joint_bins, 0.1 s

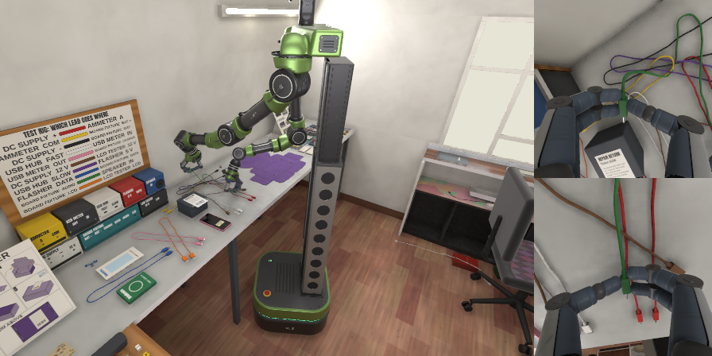R joints -12 -14 93 32 -54 124, 380 -109 824, -4 -2 -100, -56 -82 4, 7, tips 0 -10 128, 12 13 130, -12 16 129. L joints -27 42 36 29 -85 42, 633 -121 943, 32 -15 -93, -87 -43 -23, 5, tips 0 12 128, 12 -10 130, -12 -10 131. Torso joints 787. Base. Camera 85 1298 1757, 6 -86 -50, -100 -8 2

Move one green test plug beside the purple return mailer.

128 128 128 128 128 128 0 128 128 128 128 128 128 128 128 128 128 128 128 128 128 128 0 128 128 128 128 128 128 128 128 128 128 128 128 128
